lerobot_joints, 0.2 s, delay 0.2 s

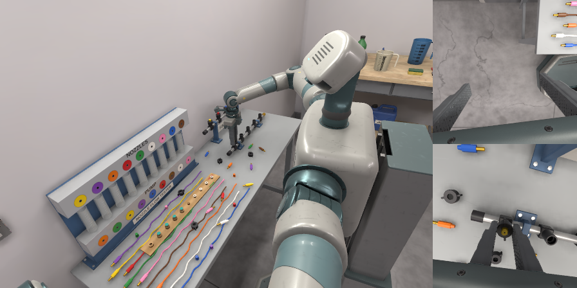R joints 78 71 -92 106 -98 78 -142, 522 -470 68, 0 0 -100, -4 -100 0, 28. L joints 18 108 -22 111 105 -82 14, 397 601 261, 0 0 -100, 0 -100 0, 128. Torso joints 773. Base. Camera 76 613 876, 38 -73 -57, -91 -40 -9
{"right_j1.pos": 77.8, "right_j2.pos": 71.4, "right_j3.pos": -91.9, "right_j4.pos": 106.1, "right_j5.pos": -97.7, "right_j6.pos": 78.2, "right_j7.pos": -142.3, "right_grip.pos": 22, "left_j1.pos": 18.0, "left_j2.pos": 107.9, "left_j3.pos": -21.5, "left_j4.pos": 111.1, "left_j5.pos": 105.1, "left_j6.pos": -81.5, "left_j7.pos": 13.9, "left_grip.pos": 100, "t1.pos": 772.6, "forward.pos": 0.0, "left.pos": 0.0, "turn_left.pos": 0.0}

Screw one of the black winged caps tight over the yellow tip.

{"right_j1.pos": 76.6, "right_j2.pos": 71.3, "right_j3.pos": -90.4, "right_j4.pos": 106.2, "right_j5.pos": -97.8, "right_j6.pos": 78.5, "right_j7.pos": -82.9, "right_grip.pos": 14, "left_j1.pos": 18.0, "left_j2.pos": 107.9, "left_j3.pos": -21.6, "left_j4.pos": 111.0, "left_j5.pos": 105.1, "left_j6.pos": -81.5, "left_j7.pos": 13.9, "left_grip.pos": 100, "t1.pos": 773.0, "forward.pos": -0.1, "left.pos": 0.0, "turn_left.pos": 0.0}
